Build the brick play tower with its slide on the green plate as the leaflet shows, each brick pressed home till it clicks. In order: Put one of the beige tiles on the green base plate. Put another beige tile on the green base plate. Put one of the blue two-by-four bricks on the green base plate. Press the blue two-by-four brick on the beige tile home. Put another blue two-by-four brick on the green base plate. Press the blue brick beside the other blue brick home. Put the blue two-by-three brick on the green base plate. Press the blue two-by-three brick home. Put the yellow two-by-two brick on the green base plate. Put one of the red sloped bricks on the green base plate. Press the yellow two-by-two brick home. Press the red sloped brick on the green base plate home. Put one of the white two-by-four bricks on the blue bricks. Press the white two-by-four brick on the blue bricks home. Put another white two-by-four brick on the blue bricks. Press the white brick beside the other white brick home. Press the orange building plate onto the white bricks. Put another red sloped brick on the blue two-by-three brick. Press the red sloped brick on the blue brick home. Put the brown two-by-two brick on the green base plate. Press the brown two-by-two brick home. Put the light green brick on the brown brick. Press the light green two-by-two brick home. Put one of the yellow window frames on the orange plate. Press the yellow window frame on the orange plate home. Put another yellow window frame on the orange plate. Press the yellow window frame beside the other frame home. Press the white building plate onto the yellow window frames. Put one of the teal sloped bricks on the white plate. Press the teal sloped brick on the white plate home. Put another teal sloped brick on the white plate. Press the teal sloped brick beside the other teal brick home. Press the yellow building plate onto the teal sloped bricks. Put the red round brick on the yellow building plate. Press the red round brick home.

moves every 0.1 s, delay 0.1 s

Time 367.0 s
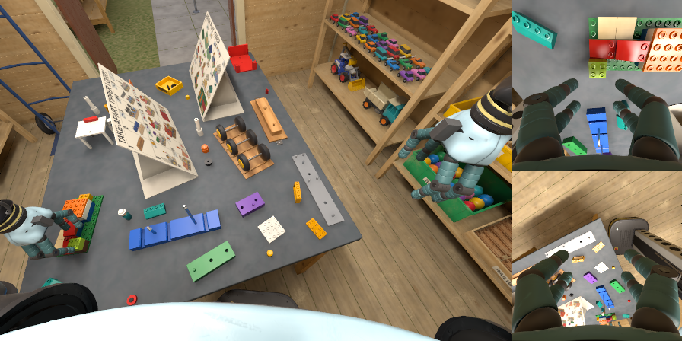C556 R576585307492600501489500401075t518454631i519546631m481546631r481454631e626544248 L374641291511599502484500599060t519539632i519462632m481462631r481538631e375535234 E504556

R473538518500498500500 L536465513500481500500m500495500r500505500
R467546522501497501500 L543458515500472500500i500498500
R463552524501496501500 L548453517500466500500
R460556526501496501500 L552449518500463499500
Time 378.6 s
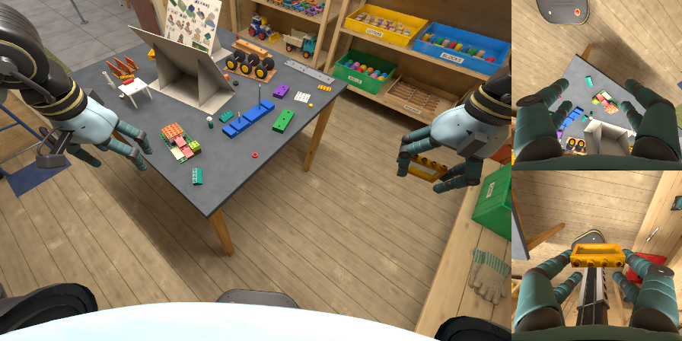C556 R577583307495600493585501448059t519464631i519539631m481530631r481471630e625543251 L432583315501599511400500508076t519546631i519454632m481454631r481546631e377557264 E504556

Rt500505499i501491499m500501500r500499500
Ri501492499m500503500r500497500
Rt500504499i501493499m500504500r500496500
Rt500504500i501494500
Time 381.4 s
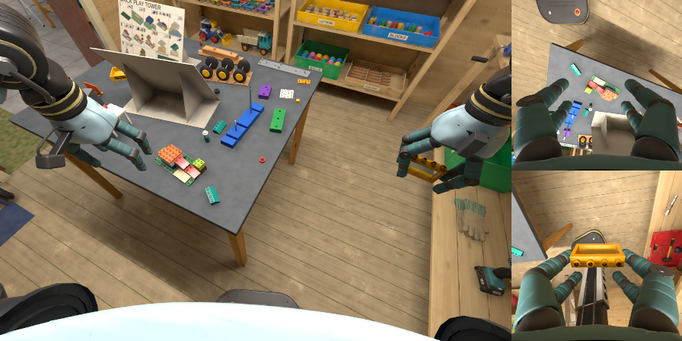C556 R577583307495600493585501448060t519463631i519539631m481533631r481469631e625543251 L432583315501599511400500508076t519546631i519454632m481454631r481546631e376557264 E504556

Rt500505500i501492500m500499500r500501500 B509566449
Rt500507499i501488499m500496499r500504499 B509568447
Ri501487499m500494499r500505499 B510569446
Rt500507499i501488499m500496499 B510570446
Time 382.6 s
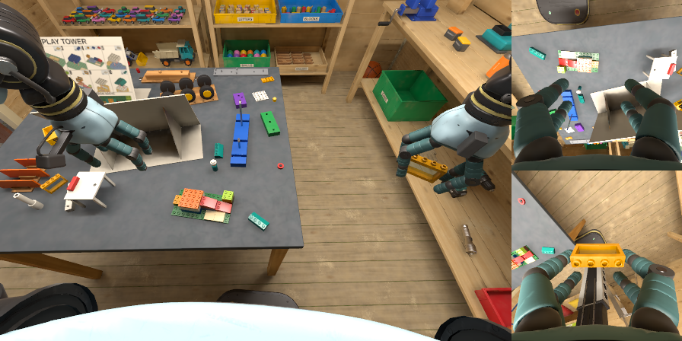C556 R577583307495600493585501448060t519463631i519539631m481534631r481468631e626543251 L432583315501599511400500508076t519546631i519454632m481454631r481546631e377557264 E504556

Rt500507499i501488499m500495500r500505499 B507559455
Rt500508499i501486499m500493499r500506499 B507555458
Ri501487499m500495499 B507551461
Rt500506499i501489499m500499500r500501500 B506547464
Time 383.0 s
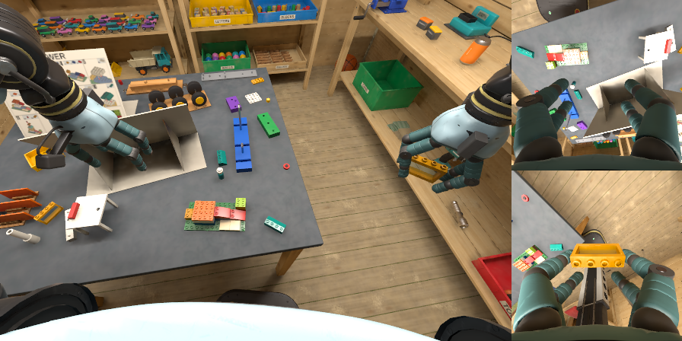C556 R577583307495600493585501448059t519464631i519539631m481528630r481473630e626543251 L432583315501599511400500508076t519546631i519454632m481454631r481546631e377557264 E504556

Rt500505499i501491499m500503500r500498500 B505543467
Rt500504500i501492500m500504501r500496501 B505538470
Ri501493500m500504501r500496501 B504533474
Rt500504500i501494500m500504501r500496501 B503528478
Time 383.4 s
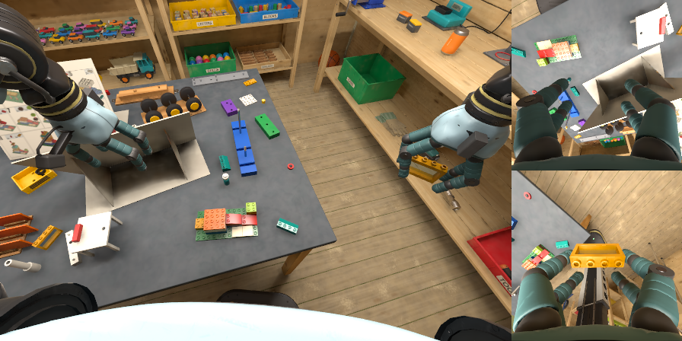C556 R577583307495600493585501448059t519463631i519539631m481531631r481471631e626543251 L432583315501599511400500508076t519546631i519454632m481454631r481546631e377557264 E504556

Rt500504500i501494500m500503500r500497500 B502523482
Ri501494500 B502518486
Rt500505500i501492500m500499500r500501500 B502513491
Rt500507499i501488499m500495499r500505499 B501507495
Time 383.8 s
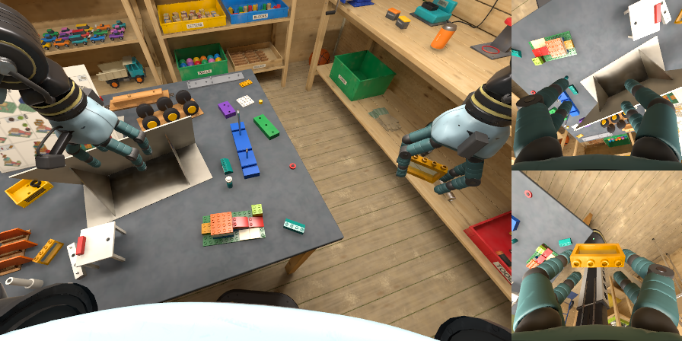C556 R577583307495600493585501448060t519463631i519539631m481534631r481468631e626543251 L432583315501599511400500508076t519546631i519454632m481454631r481546631e377557264 E504556

Rt500509499i501485498m500492499r500508499
Rt500508499i501487499m500494499r500506499
Rt500506500i501489499m500499500r500501500
Rt500505499i501491499m500503500r500497500
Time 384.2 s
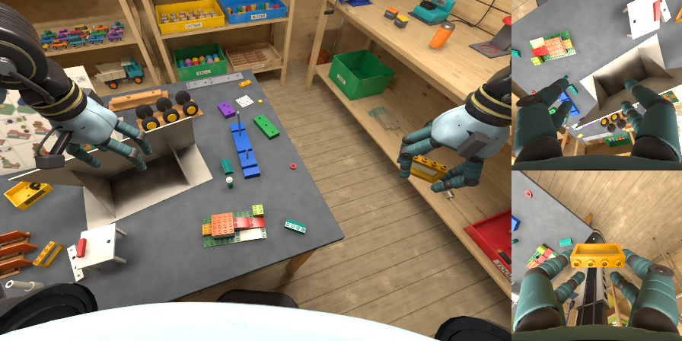C556 R577583307495600493585501448059t519464631i519539631m481527630r481474630e625543251 L432583315501599511400500508076t519546631i519454632m481454631r481546631e376557264 E504556

Rt500504500i501492500m500505501r500495501
Ri501493500
Rt500504500i501494500m500504501r500496501
Ri501494500m500503500r500497500
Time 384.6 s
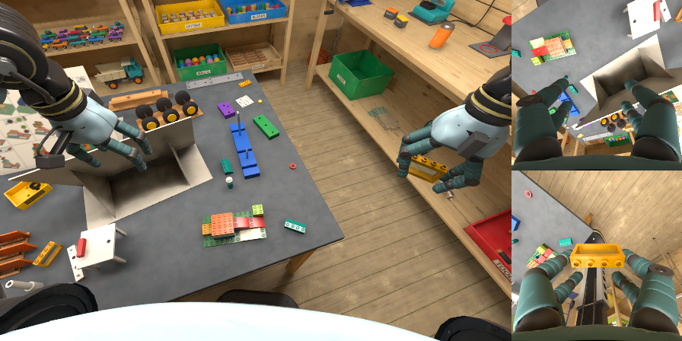C556 R577583307495600493585501448060t519463631i519539632m481532631r481469631e625543251 L432583315501599511400500508076t519546631i519454632m481454631r481546631e377557264 E504556

Ri501494500
Rt500505499i501491499m500499499r500501499
Rt500507499i501487498m500494499r500505499
Rt500509499i501485498m500492499r500508499
Rt500508499i501487498m500495499r500505499
R494503499t500507499i501490499m500500501r500501500
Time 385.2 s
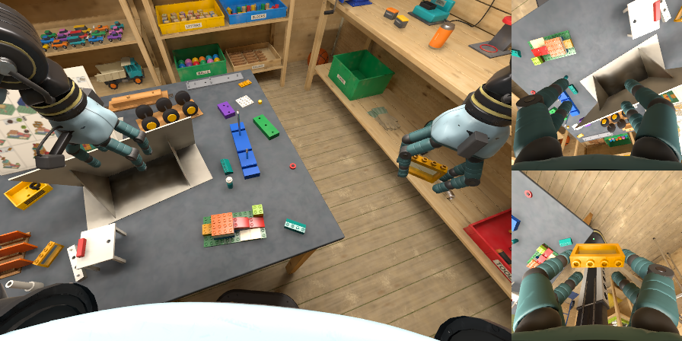C556 R577583307495600493585501448058t519464631i519538631m481528630r481473630e625543251 L432583315501599511400500508076t519546631i519454632m481454631r481546631e377557264 E504556

R482509499500499500500t500506500i501492500m500503501r500497501
R467517499500496500500t500505500i501493500m500505501r500495501
R454524500500493500500t500504500i501493500
R443530500500489500500i501493500m500504500r500496500
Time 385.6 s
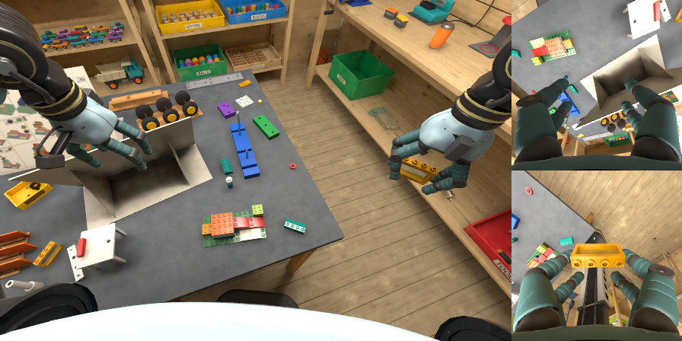C556 R570587307495600492587500450059t519464631i519540631m481531631r481471631e623542257 L432583315501599511400500508076t519546631i519454632m481454631r481546631e376557264 E504556

R436534500501487500500t500503500i501494500
R431537499501485500500i501494500e470497555
R429538499501485501500t500504500i501491499m500499500r500501500e461499558
R428538499500485501500t500507499i501487498m500495499r500505499
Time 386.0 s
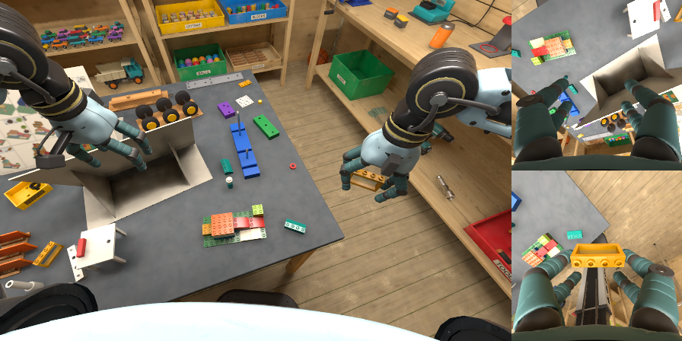C556 R549599307498600492593499464060t519463631i519540631m481533631r481468631e614541274 L432583315501599511400500508076t519546631i519454632m481454631r481546631e377557264 E504556

R428538499501485501500t500509499i501485498m500493499r500507499
R428538499501485501500t500508499i501487499
R428538499501484501500t500507499i501490499m500499500r500501500
R428538499501484501500t500506500i501491500m500503501r500497501
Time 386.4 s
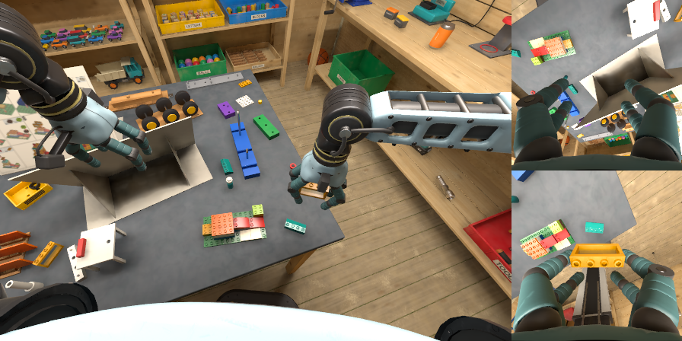C556 R525611307500600491598499480059t519464631i519539631m481527630r481474630e595545292 L432583314501599511400500508076t519546631i519454632m481454631r481546631e377557263 E504556

R428539499501484501500t500505500i501493500m500505501r500496501
R428539500501485501500t500504500i501493500r500495501
R428539500501485501500i501493499m500504500e425523517
R431536499501486502500t500503500i501494500r500497500
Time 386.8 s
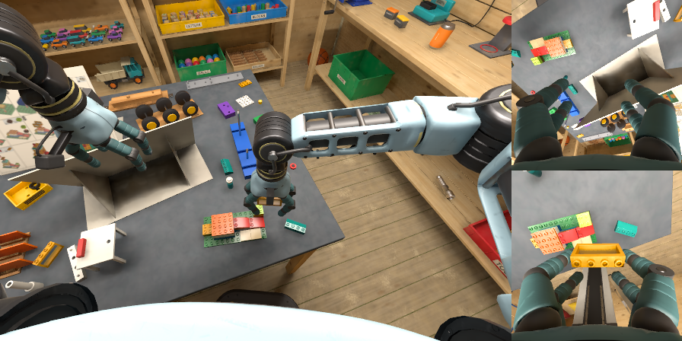C556 R501625307502600491600498499059t519464631i519539631m481531631r481470631e570553302 L432583314501599511400500508076t519546631i519454632m481454631r481546631e377557263 E504556

R437533499502486502500i501494500
R446529499502489502500t500505500i501492500m500499500r500501500
R455524500502492501500t500507499i501487499m500495500r500505499
R468517500t500509499i501485498m500492499r500508499
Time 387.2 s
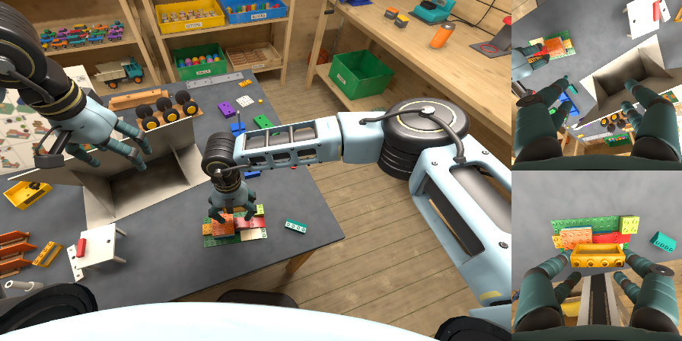C556 R480636307502600492599499514059t519463632i519539631m481533631r481469631e550559301 L432583314501599511400500508076t519546631i519454632m481454631r481546631e377557264 E504556

R482509500501498501500i501486499m500494499r500506499
Rt500506499i501489499m500499500r500501500
Rt500505499i501491499m500503500r500497500
Ri501492500m500505501r500495501
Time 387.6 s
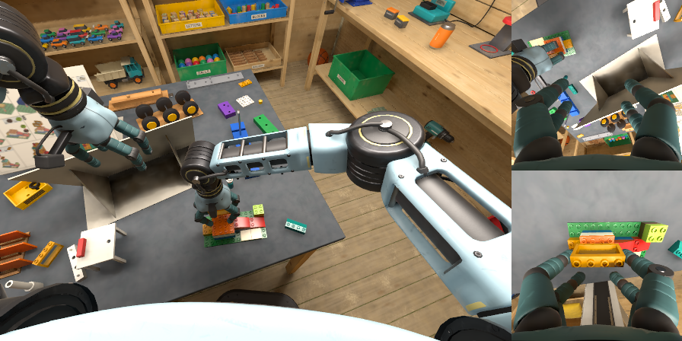C556 R474639307502600492599499516059t519464631i519539631m481527630r481474630e545561300 L432583314501599511400500508076t519546631i519454632m481454631r481546631e378557264 E504556

Rt500504500i501493500
R501500499i501494500m500504501r500496501
R501502499t500503500i501494499m500503500r500497500
R501505500i501494500
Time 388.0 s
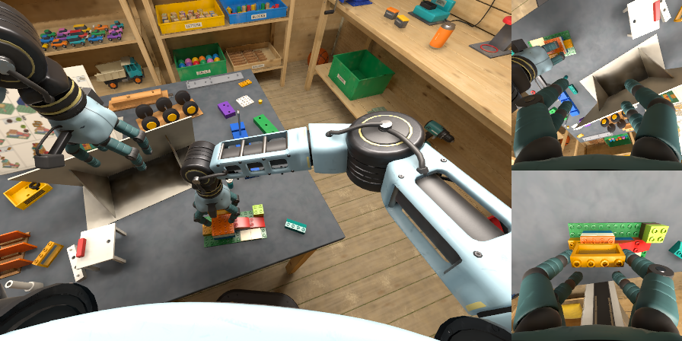C556 R474639307502600492599499516060t519463631i519539632m481532631r481469631e545561300 L432583314501599511400500508076t519546631i519454632m481454631r481546631e377557264 E504556

R501509500t500505500i501492500m500499500r500501500
R501512500t500507499i501488499m500496499r500504499
R501513499t500509499i501486498m500493499r500507499
R501511499t500508499i501487498m500495499r500505499
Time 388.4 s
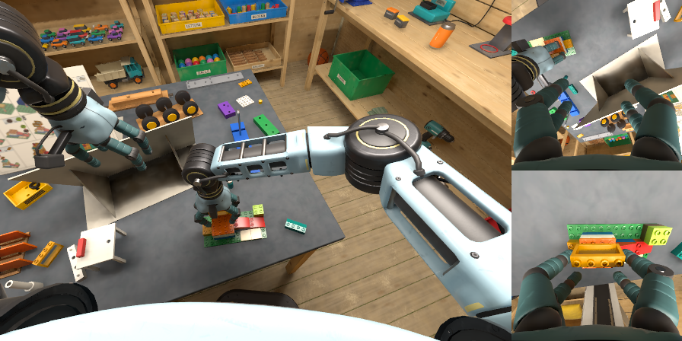C556 R474642307502600492599499516059t519464631i519539632m481531631r481470631e545563300 L432583314501599511400500508076t519546631i519454632m481454631r481546631e377557264 E504556

Rt500506499i501490499m500499500r500501500
Rt500505499i501491499m500503500r500497500
Rt500504500i501492500m500504501r500496501
Ri501493500m500504501r500496501
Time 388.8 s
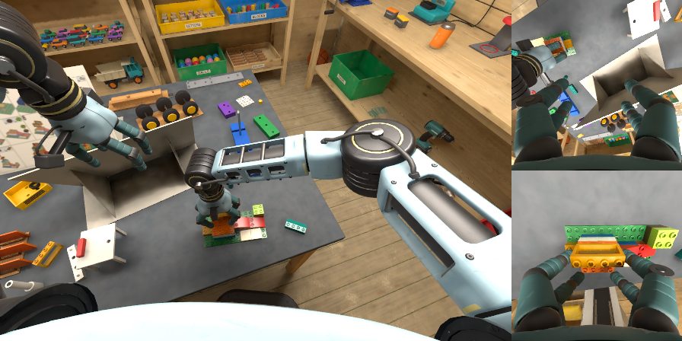C556 R474645307502600492599499516059t519463631i519539631m481529630r481472630e544564299 L432583314501599511400500508076t519546631i519454632m481454631r481546631e377557264 E504556

Rt500504500i501494500m500503501r500497501
Ri501494500m500503500r500497500
Ri501494500m500502500r500498500
Rt500505500i501492500m500499500r500501500
R502500499t500507499i501488498m500495499r500505499
R502501499t500508499i501486498m500493499r500507499
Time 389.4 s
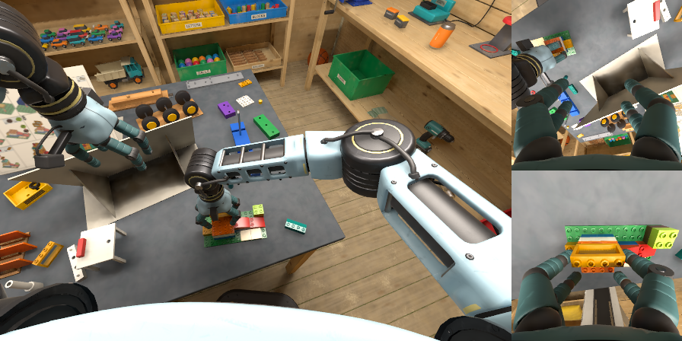C556 R474645307502600492599499516059t519464631i519539632m481533631r481469631e544564299 L432583314501599511400500508076t519546631i519454632m481454631r481546631e377557264 E504556

R502502499i501488498m500495499r500505499
R501502499t500506499i501490499m500499500r500501500
R501502499t500505500i501492500m500503501r500497501
Rt500504500i501493500m500504501r500496501
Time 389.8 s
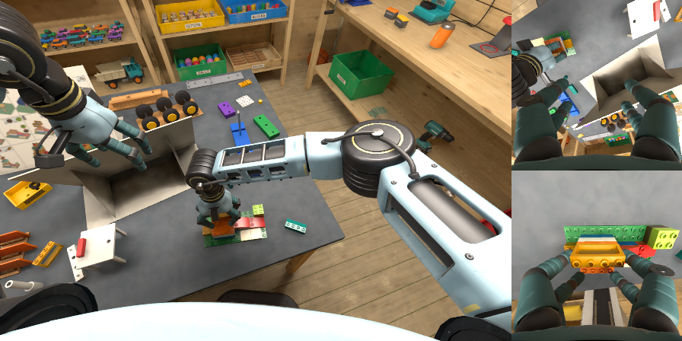C556 R474645307502600492599499516059t519464631i519539631m481528630r481474630e544565299 L432583314501599511400500508076t519546631i519454632m481454631r481546631e377557264 E504556

Ri501493500m500505500r500495500
Rt500504500i501494500
Ri501494500m500503500r500497500
Ri501493500m500501500r500499500
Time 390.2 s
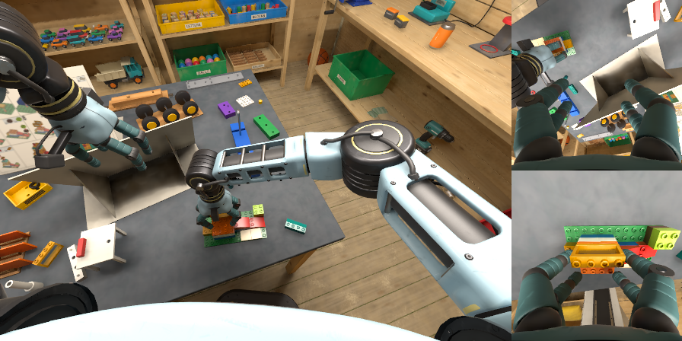C556 R474646307502600493599499516060t519463631i519539631m481533631r481468631e544565299 L432583315501599511400500508076t519546631i519454632m481454631r481546631e377557264 E504556

Ri501492500m500498500r500502500
Rt500502500i500497500m500499500r500501500
Rt500499500i500501500m500501500r500499500
Rt500497500i500503500m500504500r500496500
Rt500495500i500505500m500506500r500494500
Rt500492500i500508500m500510500r500488500
Rt500495500i500504500
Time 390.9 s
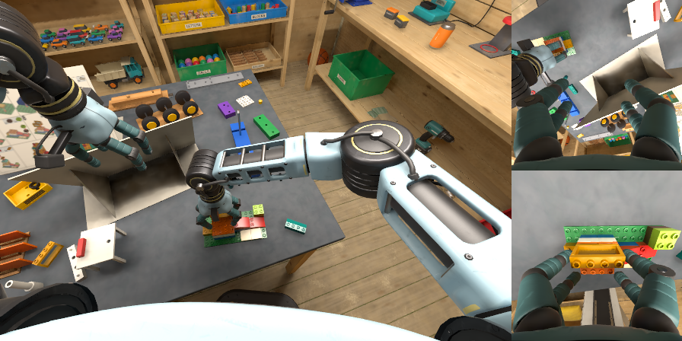C556 R474646307502600493599499516067t519459631i519543631m481536631r481465631e544565299 L432583314501599511400500508076t519546631i519454632m481454631r481546631e377557264 E504556

Rt500498500i500501500m500506500
R501498498i500498500
R501491498
R501483499
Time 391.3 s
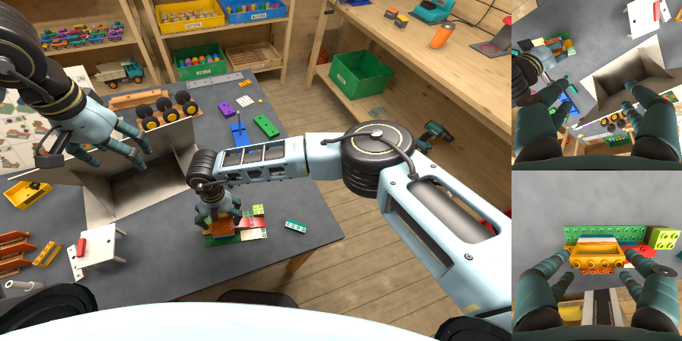C556 R474645307502600493599499516073t519456631i519545631m481543631r481457631e545564299 L432583314501599511400500508076t519546631i519454632m481454631r481546631e377557264 E504556

R501477499
R501476499
R502480499
R502485499t500505500i500496500m500495500r500506500
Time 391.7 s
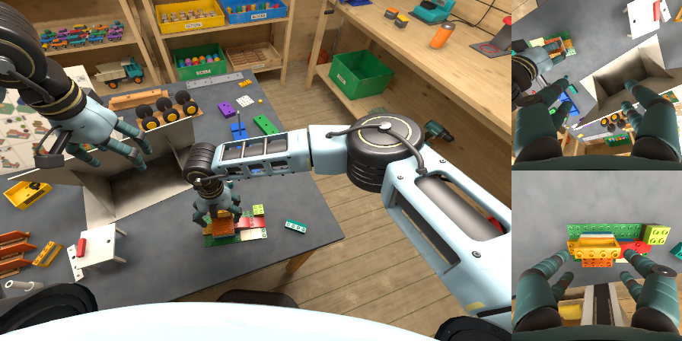C556 R474638307502600493599499516072t519456631i519544631m481543631r481456631e546561300 L432583314501599511400500508076t519546631i519454632m481454631r481546631e377557264 E504556

R503491500t500512500i500489500m500488500r500513500
Rt500512500i500489500m500488500
Rt500512500i500488500m500488500r500512500
Rt500512500i500488500m500488500r500511500
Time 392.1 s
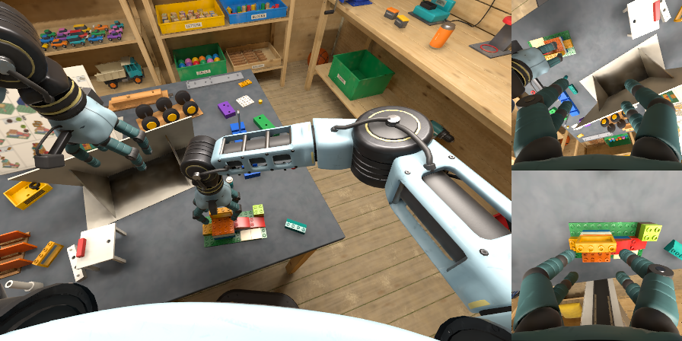C556 R475636307502600493599499516052t519467631i519535631m481534631r481467631e547559301 L432583314501599511400500508076t519546631i519454632m481454631r481546631e377557264 E504556

Rt500505500i500489500m500495500r500505500
Rt500505500i500494500m500495500r500505500
Rt500503499i500497499
Rt500509498i500490497m500488497r500511497
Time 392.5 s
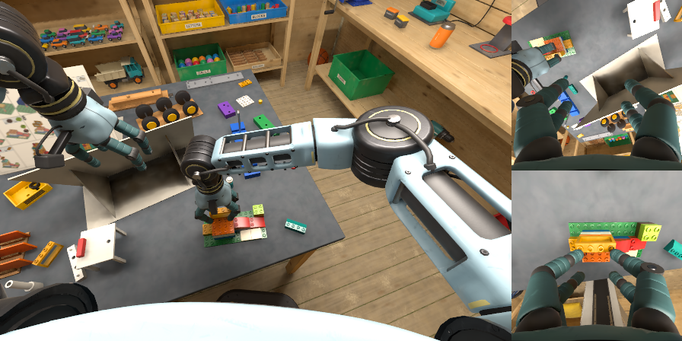C556 R475636307502600493599499516033t519475631i519525631m481526631r481474631e547559301 L432583314501599511400500508076t519546631i519454632m481454631r481546631e377557264 E504556

Rt500503499i500495499m500497499r500503499
Rt500507498i500488497m500489497r500510497
Rt500502501i500498501m500498501r500502501
Ri500498501
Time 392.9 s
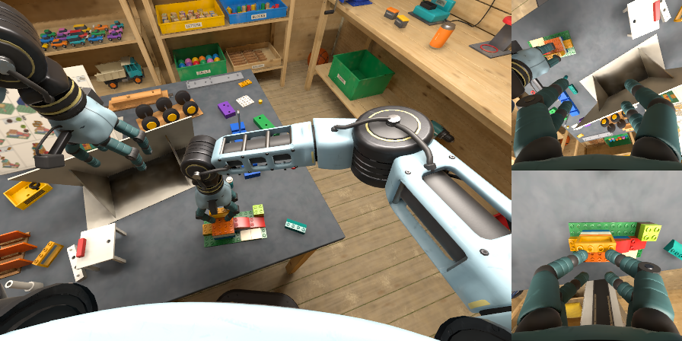C556 R475636307502600493599499516018t519482629i519516629m481517629r481482629e547559301 L432583314501599511400500508076t519546631i519454632m481454631r481546631e377557264 E504556

Rt500501502i500499502m500499502r500500502
Rt500503501i500497501m500498501r500502501
Rt500505500i500496500m500496500r500503500
Rt500506500i500495500m500496500r500504500
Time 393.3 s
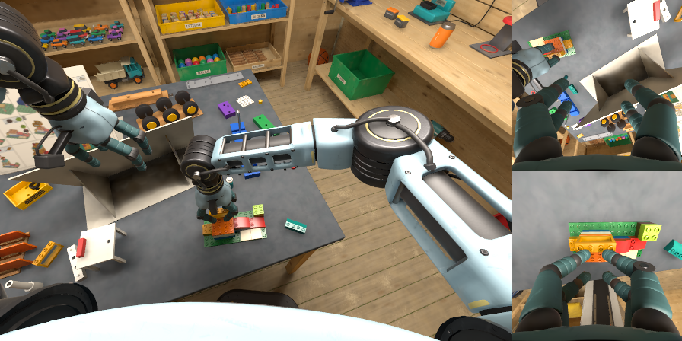C556 R475636307502600493599499516012t519485631i519514631m481515631r481484631e547559301 L432583314501599511400500508076t519546631i519454632m481454631r481546631e377557264 E504556

Rt500506500i500495500m500496500r500504500
Rt500505500i500496500m500496500r500504500
Rt500506500i500495500m500496500r500504500
Rt500505500i500495500m500496500r500504500
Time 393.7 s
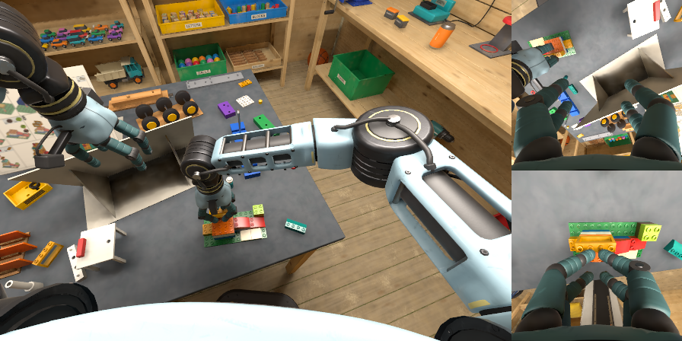C556 R475636307502600493599499516000t519492631i519509631m481511631r481488631e547559301 L432583314501599511400500508076t519546631i519454632m481454631r481546631e377557264 E504556

Ri500495500m500496500r500504500
R501500499m500496501r500504501
R501503499m500496500r500504500
R501507499r500504500
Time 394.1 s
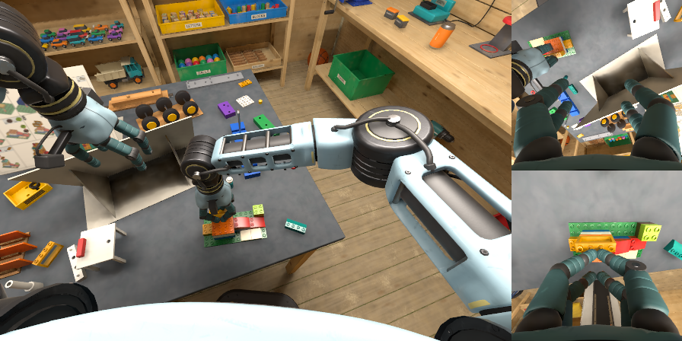C556 R475636307502600493599499516000t519494632i519507632m481507632r481492631e547560301 L432583314501599511400500508076t519546631i519454632m481454631r481546631e377557264 E504556

R501509499t500505498i500492497m500495498r500505498
R501509499i500493497r500504498
R501508499t500508497i500489495m500491496r500508496
R501510499t500517491i500474485m500477486r500522487
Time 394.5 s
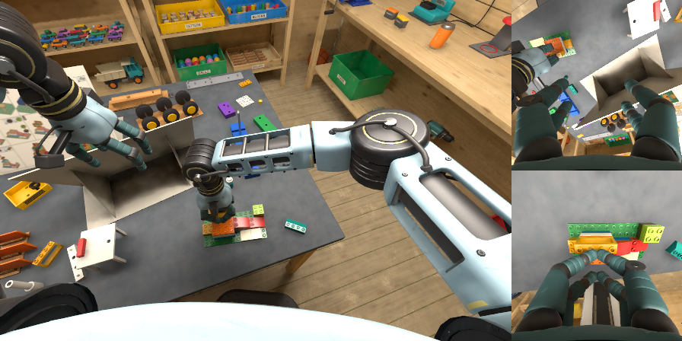C556 R474638307502600493599499516000t519495632i519506632m481506631r481493631e546561301 L432583315501599511400500508076t519546631i519454632m481454631r481546631e377557264 E504556

R502510499t500526483i500462471m500465473r500534474
R502512499t500527481i500461468m500464470r500536471
R501513500i500462470m500465471r500535472
R500513500
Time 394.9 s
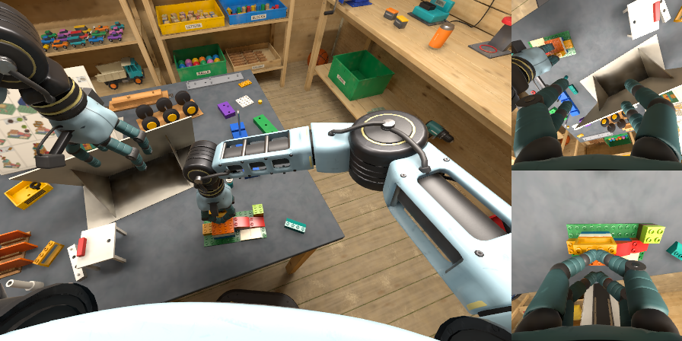C556 R474639308502600494599499516000t519495631i519504630m481504630r481495630e545561301 L432583315501599511400500508076t519546631i519454632m481454631r481546631e377557265 E504556

R500512501
R499510503
hold
R500510503
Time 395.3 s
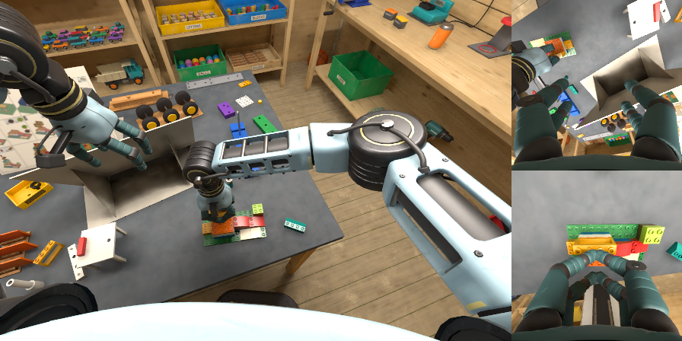C556 R474639309502600495599499516000t519495631i519504629m481504630r481495630e545561302 L432583315501599511400500508076t519546631i519454632m481454631r481546631e377557265 E504556

R500510500
R500510498
R501510496
R501510494
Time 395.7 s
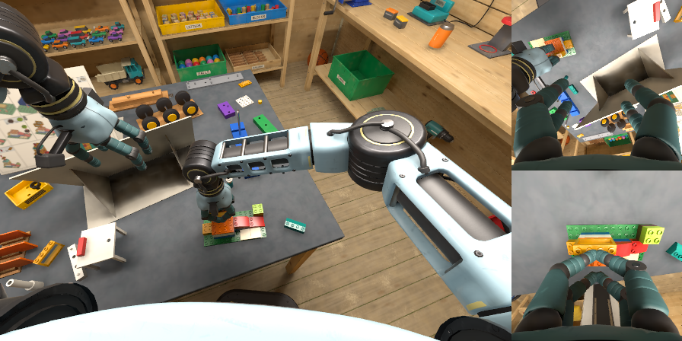C556 R474639308502600495599499516000t519495631i519504629m481504630r481495630e545561301 L432583315501599511400500508076t519546631i519454632m481454631r481546631e377557265 E504556

hold
hold
R500507498
R500503499
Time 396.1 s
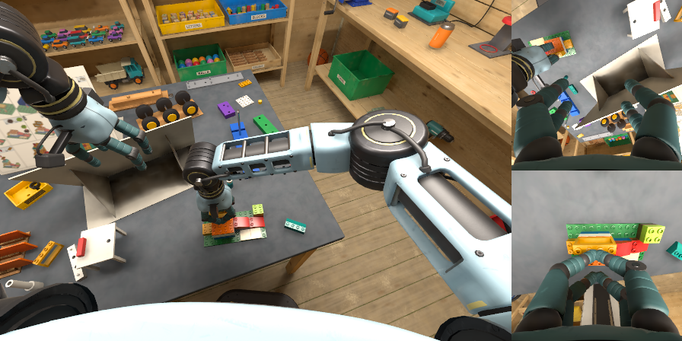C556 R474639308502600495599499516000t519495631i519504629m481504630r481495630e546561301 L432583315501599511400500508076t519546631i519454632m481454631r481546631e377557264 E504556

R499498500
R499492500t500526483i500464472m500465472
R500485500t500517489i500473482m500475482r500525482
R501479499t500494498i500499496m500501496r500500496
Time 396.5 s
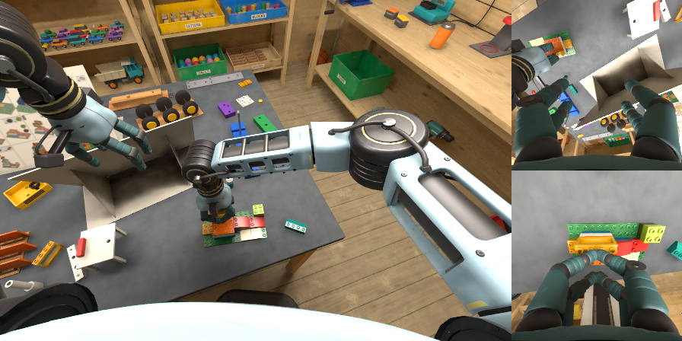C556 R474637307502600493599499516000t519496630i519505630m481504630r481495630e546560300 L432583315501599511400500508076t519546631i519454632m481454631r481546631e378557264 E504556

R502478498t500478501i500522501m500523501r500478501
R502481498i500526501m500526501r500475501
R501488499t500480501r500478502
Rr500488501
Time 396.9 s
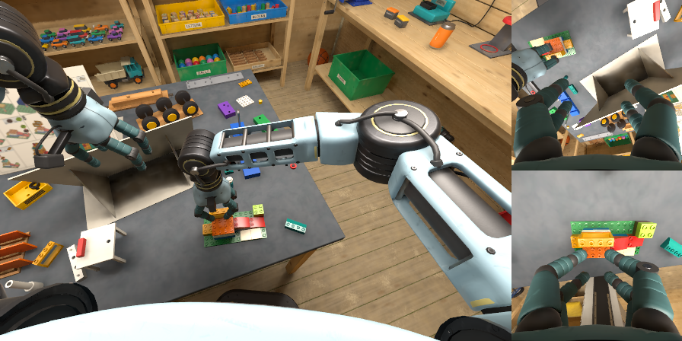C556 R475630307502600493599499516035t519474631i519526631m481526631r481474631e547557301 L432583314501599511400500508076t519546631i519454632m481454631r481546631e377557264 E504556

Rm500505500
Rt500498500
hold
hold
R514494499 L490507495500498500500
